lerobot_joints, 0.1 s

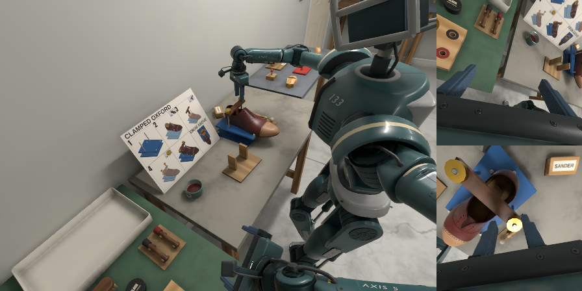R joints 61 64 -53 97 -101 101 -10, 458 -385 1033, 1 0 -100, 60 -80 0, 42. L joints 54 121 -74 122 -35 37 -38, 332 412 1078, 56 -48 -68, -29 -88 38, 110. Torso joints 469. Base. Camera 272 640 1634, 23 -71 -66, -97 -23 -9
{"right_j1.pos": 61.4, "right_j2.pos": 64.5, "right_j3.pos": -53.2, "right_j4.pos": 96.6, "right_j5.pos": -100.8, "right_j6.pos": 101.3, "right_j7.pos": -9.8, "right_grip.pos": 38, "left_j1.pos": 54.4, "left_j2.pos": 120.7, "left_j3.pos": -74.4, "left_j4.pos": 122.3, "left_j5.pos": -35.4, "left_j6.pos": 37.5, "left_j7.pos": -37.8, "left_grip.pos": 100, "t1.pos": 469.3, "forward.pos": 0.0, "left.pos": 0.0, "turn_left.pos": 0.0}

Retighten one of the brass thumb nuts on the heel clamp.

{"right_j1.pos": 64.4, "right_j2.pos": 57.3, "right_j3.pos": -54.3, "right_j4.pos": 95.9, "right_j5.pos": -102.4, "right_j6.pos": 104.2, "right_j7.pos": -8.7, "right_grip.pos": 38, "left_j1.pos": 54.4, "left_j2.pos": 120.7, "left_j3.pos": -74.4, "left_j4.pos": 122.3, "left_j5.pos": -35.4, "left_j6.pos": 37.5, "left_j7.pos": -37.8, "left_grip.pos": 100, "t1.pos": 469.3, "forward.pos": 0.1, "left.pos": 0.2, "turn_left.pos": 0.0}
